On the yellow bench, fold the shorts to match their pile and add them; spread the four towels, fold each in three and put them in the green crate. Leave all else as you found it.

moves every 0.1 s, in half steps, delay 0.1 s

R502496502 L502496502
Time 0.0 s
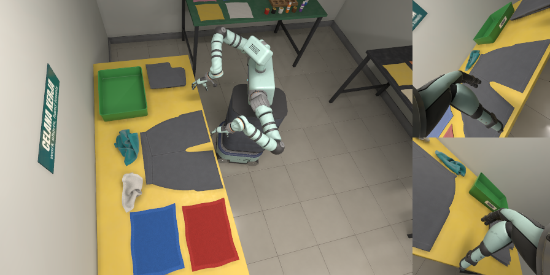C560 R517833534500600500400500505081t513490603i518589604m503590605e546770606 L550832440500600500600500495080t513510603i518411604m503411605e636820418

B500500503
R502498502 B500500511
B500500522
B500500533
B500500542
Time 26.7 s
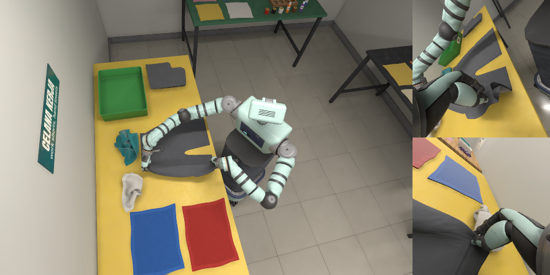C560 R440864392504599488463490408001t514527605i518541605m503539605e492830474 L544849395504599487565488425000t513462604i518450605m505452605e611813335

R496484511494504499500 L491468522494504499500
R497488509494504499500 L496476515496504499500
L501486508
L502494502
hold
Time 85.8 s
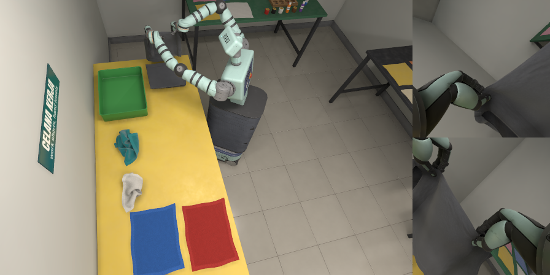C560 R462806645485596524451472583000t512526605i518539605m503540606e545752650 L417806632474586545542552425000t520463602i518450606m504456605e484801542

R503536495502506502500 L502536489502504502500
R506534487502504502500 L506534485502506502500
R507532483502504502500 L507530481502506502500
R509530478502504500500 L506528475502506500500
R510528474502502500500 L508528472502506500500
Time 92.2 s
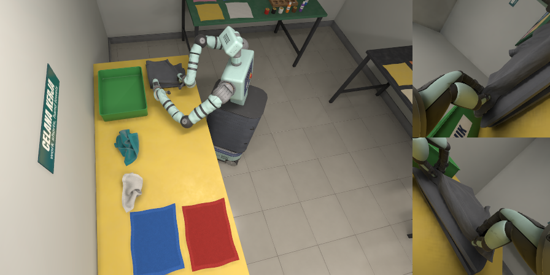C560 R476870584482594529450466579001t512526605i518540605m503540606e515791607 L431870572476579556531561428000t520463602i517450606m504457605e498855478

L504496499500500500500
hold
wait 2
R502496502500500500500
hold
hold
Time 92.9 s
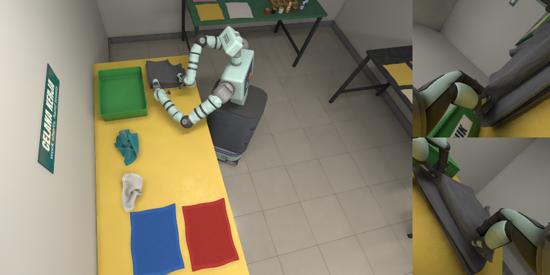C560 R476870584482594529450466580001t512526605i518540605m503540606e515791607 L431870572475579556531562428000t520463602i517450606m504457605e498855478

hold
Rt507543474i496475483m502485490 Lt499469479i498530483m501511493
Rt504528487i499491494m501499496 Lt496485493i499515493m500499498
Rt501499499i500516502m500515500 Lt493513502i500493499m500485500
Rt501484500i501528501m500528500 Lt493527502i501482499m501481500
Rt501478500i503527499m500526499 Lt493530501i501480499m501478500
Rt500479499i502520498 Lt496522500i501485499
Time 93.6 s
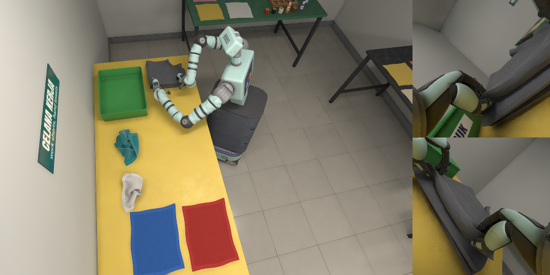C560 R476870584482594529450466579025t513521605i517558606m503559606e515791607 L431870571475579556531561428024t515478604i517440605m503442605e498855478

R502498502t500492499i500507499m500506499 Lt499508500i500495500m501493501
Rt500499500i500500501
hold
Ri500498500 Lt500499500i500501500
Rt500501500m500499500 Lt500499500
hold
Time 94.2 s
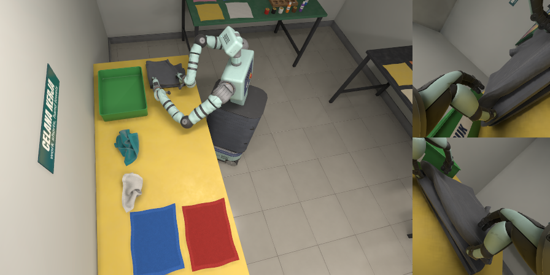C560 R476870584482594529450466579046t513510604i518568605m503569605e515791607 L431870571475579556531561427046t513490604i518432605m504431606e498855477

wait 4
L502496502
hold
hold
R503488495498496498500 L506490499498496498500
R504476489495492497500 L509482494496494499500
R505464493495490497500 L512470488496492499500
R506454499495488497500 L516460485493492497500
R504450501493484495500 L518454489488490492500
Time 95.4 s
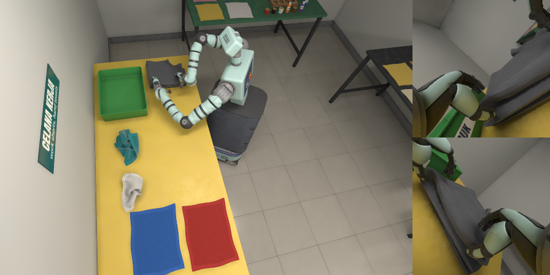C560 R477866582482595526445469578046t513510604i518568605m503569605e516787609 L432867570474581553535559428046t513490604i518432605m504431606e498852474

R505450505490480491500 L517450491484486490500
R504452510492478491500 L515448491484484490500
R502452510493480493500 L512446490486486490500
R503450508493482493500e512478547 L512446490488488492500
R503450508493484495500 L514446489489488494500
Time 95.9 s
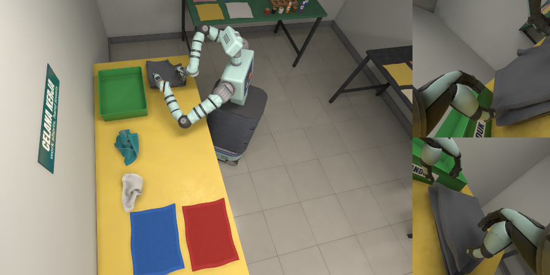C560 R477853583485598516430478568046t513510604i518568605m503569605e519776621 L436854566475589539549546426046t513490604i518432605m504431606e494843470

R503452508495486495500 L514448489489490494500
R503454508495486495500 L513450492488492492500
R503462508495490497500 L511458494491492493500
R503472508497492496500 L509468494495494497500
R503484504 L508482497498498498500
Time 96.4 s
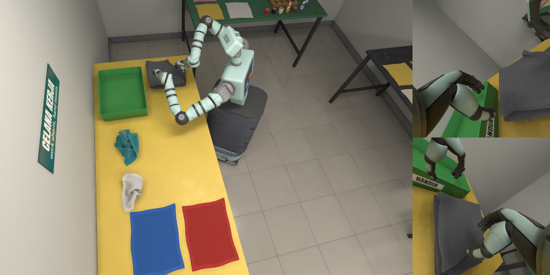C560 R477841584488599509420485559046t513510604i518568605m503569605e523770631 L439841563478594527559535427046t513490604i518432605m504431606e490831469

hold
L502496502
hold
hold
hold
R497500509t500506500i500494500m500495500 L502496498
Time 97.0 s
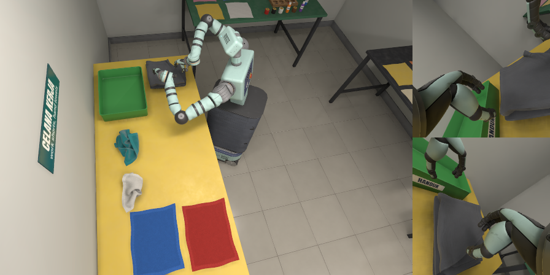C560 R477839585489599508419486557046t513510604i518568605m503569605e524769633 L439839562478594526560534427046t513490604i518432605m504431606e489830469

R489504518t500511500i500489500m500489500 L501494492
R483508529t500512500i500488500m500488500 L502494486498498498500
R478510536498502500500t500504500i500498500m500499500 L501492484498496498500
R474510539t501518495i499489497m500495498 L501490482498496498500
R474510539t500502500i500498500m500497500 L501492482498498498500
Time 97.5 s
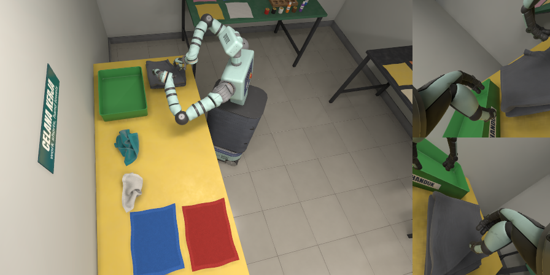C560 R473841590489599508419487558025t513520604i518558605m503558605e524771637 L439838559479594525561533428046t513490604i518432605m504431606e490828467

R474508539t501508498i500494499m500496499 L501492480498498498500
R476510537t502519493i500487496m500492498 L501490480497496496500
R476510539500502502500t500500501i500500501m500500501 L501490482495496497500
R476512539t501510497i499493498m500496499 L501490482
R474510539t499486504i500509503m500503502 L501492480498496498500
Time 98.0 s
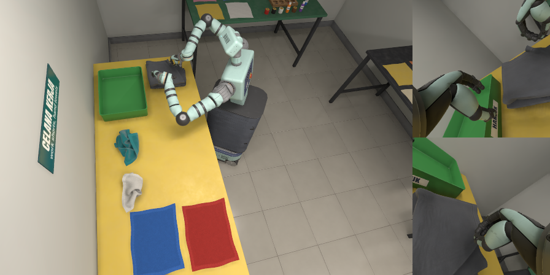C560 R465845601489599508420487558000t514537600i518547603m503552603e524775643 L439837553480596522564529429046t513490604i518432605m504431606e492825464

R474510539e497524519 L501492480498496498500
R476512539e497528519 L501490480498496498500
R476512537e499524518 L499490480497496496500
R476510537500502502500m500501500e498524514 L501490480495496497500
R476512539e498524514 L500492478
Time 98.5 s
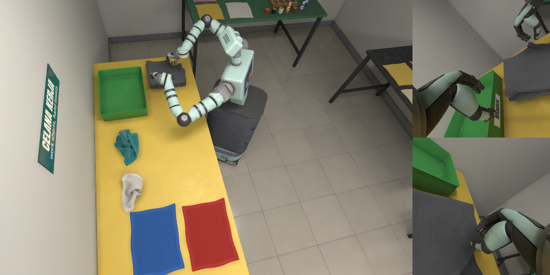C560 R457849611489599508420487558019t513524604i518556606m503555605e525780649 L438835547482596520567527431046t513490604i518432605m504431606e494821460

R476512539 L500490478498496498500
R476516537 L500492478497494496500
R474512537500502500500 L498488476495494497500
R478514536 L497488472495496497500
R480518536500502502500 L499488468495494495500
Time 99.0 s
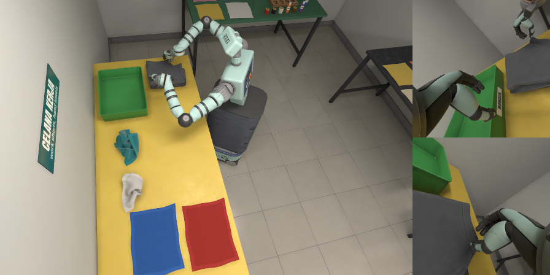C560 R449854621490599508421487560020t513523604i518556606m503556605e524786652 L437834540484597516571523433046t513490604i518432605m504431606e496818456

R480520536 L498488464495492495500
R485524529500502502500 L498486462495492497500
R490528522500504500500 L497484458495490497500
R491530518 L496484454498490498500
R492530515500502502500 L496484454498490498500
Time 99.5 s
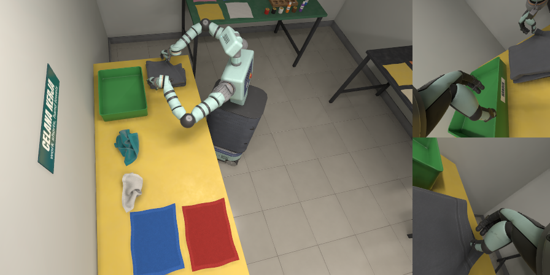C560 R444861630490599508422487561020t513523604i518556606m503556605e523792653 L436831530487599511576517438046t513490604i518432605m504431606e500812452

R494530513500504502500 L494484454498488498500
R496528513 L495484456498486498500
R499522516500504500500 L495484456498486498500
R506516521 L493484459497486496500
R524508522498502500500 L492486465497488496500
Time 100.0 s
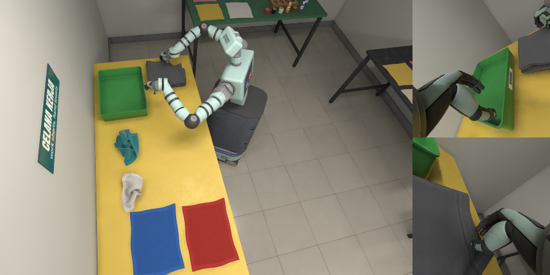C560 R441869634490599509424486564020t513523604i518556606m503556605e522799653 L434827516487599508584515447046t513490604i518432605m504431606e506805447

R540502522 L493486473498492498500
R546500521 L497488480498494498500
R548500518 L497490484497496496500
R549498514 L496492487497496496500
R549498512 L496494487500494498500
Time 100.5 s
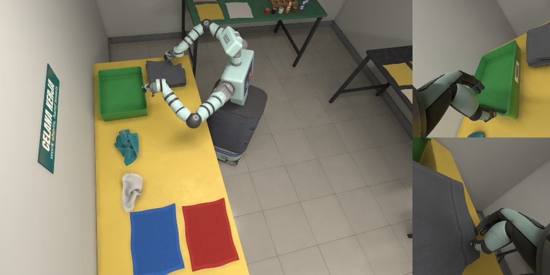C560 R451871639489599508425487565020t513523604i518556606m503556605e527796661 L432825509490599505588511453046t513490604i518432605m504431606e508802446

R546492508500498498500 L497494482500492498500
R545484505500496498500 L496494478498492498500
R537472502498494498500 L497496482498492500500
R526460498497494496500 L500496486500494500500
R520454497497496496500 L500496488500494500500
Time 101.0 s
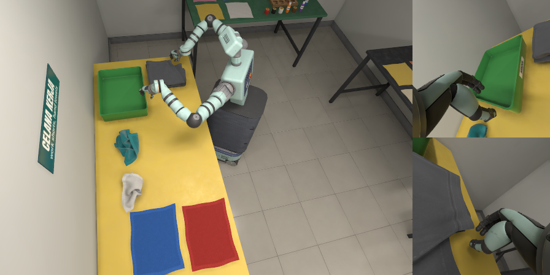C560 R462868641490599507423487562020t513523604i518556606m503556605e534791668 L430824504492600504591509459046t513490604i518432605m504431606e509800445

R515452495497496496500 L500498490
R511450496499496496500 L503498491500496500500
R509450494500496498500 L503496493500494500500
R507460495498496498500 L501496496
R506472497 L502496498
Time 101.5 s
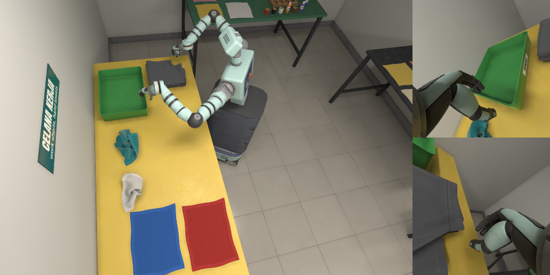C560 R466855639492600506420490559020t513523604i518556606m503556605e539783670 L429824501492600504593509464046t513490604i518432605m504431606e510799445

R502484500
hold
hold
hold
B499503501
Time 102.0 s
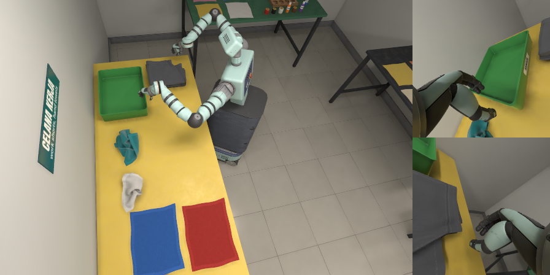C560 R466852639493600505419492558020t513523604i518556606m503556605e540781670 L429824500492600503593509464046t513490604i518432605m504431606e510799445

B494511506
B488522512
L506498487 B482532517
B477541521
B473548525
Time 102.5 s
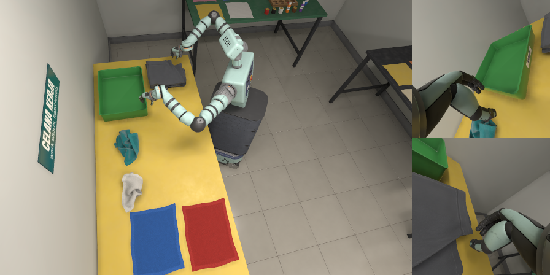C560 R465853626493600504417492556020t513523604i518556606m503556605e538781658 L433824487492600502594508467046t513490604i518432605m504431606e516799432

B471552527
B470553528
B471552527
B473548525
R503498506 B477541522
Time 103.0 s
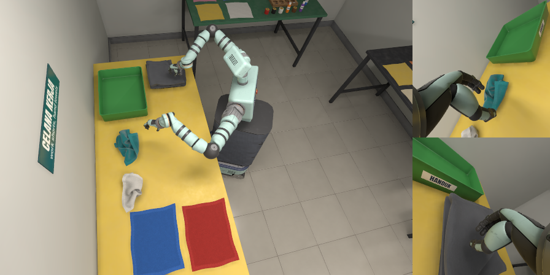C560 R466852579492600504412491547020t513523604i518556606m503556605e534781620 L448824437492600502597509477046t513490604i518432605m504431606e536799393

B481532518
L502494510498498500500 B487523512
B494512506
hold
L497498509
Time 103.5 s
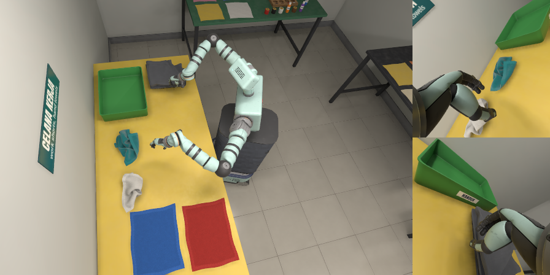C560 R469851553492600504410491542020t513523604i518556606m503556605e535781599 L459824410491600502598509484046t513490604i518432605m504431606e549799372

hold
hold
hold
hold
hold
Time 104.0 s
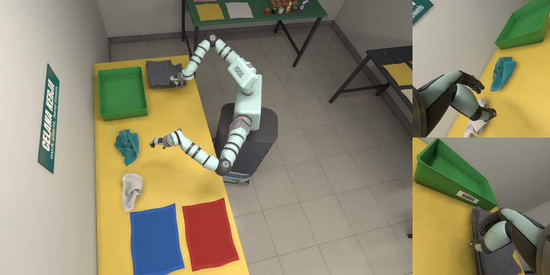C560 R468852554492600503410491542020t513523604i518556606m503556605e534781599 L459824411491600501598509484046t513490604i518432605m504431606e549799372

hold
R503496504
L504494501
R504494499e498508500 Le496510501
Re499512504 L504494499e494516501
